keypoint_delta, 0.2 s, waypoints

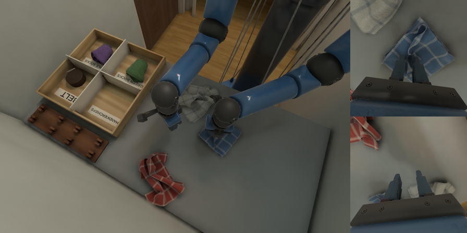R -46 645 234, 0 100 0, -50 1 86, 37. L 132 703 212, 0 100 0, 99 0 -14, 22. Base. Camera 731, -4 93 37, 100 4 0

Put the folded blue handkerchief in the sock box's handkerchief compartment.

R500500500 L495500501500501499500501499 B500500500
